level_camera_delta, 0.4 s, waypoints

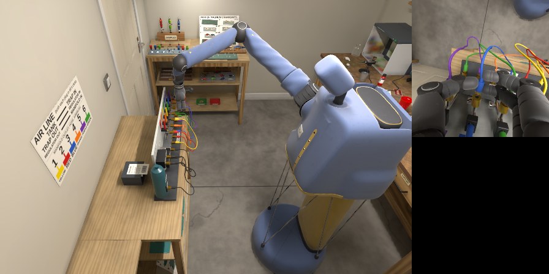R -166 1048 1386, -1 100 8, 15 8 -98, 5, tips 0 -15 157, 15 12 159, -15 13 160. Base. Camera 2076, 0 69 73, 100 0 0

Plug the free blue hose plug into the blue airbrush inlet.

R495500499487500500495t500516489i500486492m500485491 B500500500
